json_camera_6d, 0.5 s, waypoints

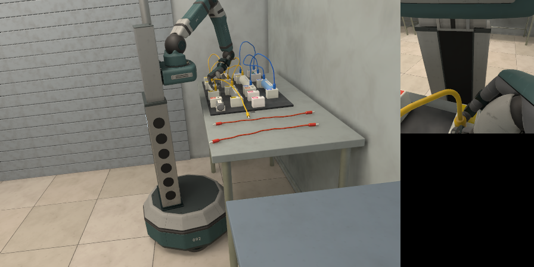R 93 -277 1884, 14 95 -29, -98 17 6, 1, tips 16 36 123, 16 59 125, 6 45 63. Base. Camera 1371, -10 -92 -39
{"arm": {"position": [0.093, -0.277, 1.884], "rotation": [-0.108, -0.273, -0.956, -0.984, 0.169, 0.063], "gripper": 0.001, "thumb": [0.016, 0.036, 0.123], "index": [0.016, 0.059, 0.125], "middle": [0.006, 0.045, 0.063]}, "base": [0.000, 0.000, 0.000]}

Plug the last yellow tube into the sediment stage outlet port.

{"arm": {"position": [0.093, -0.280, 1.883], "rotation": [-0.110, -0.268, -0.957, -0.983, 0.170, 0.065], "gripper": 0.001, "thumb": [0.017, 0.044, 0.121], "index": [0.018, 0.051, 0.123], "middle": [0.006, 0.045, 0.064]}, "base": [0.000, 0.000, 0.000]}
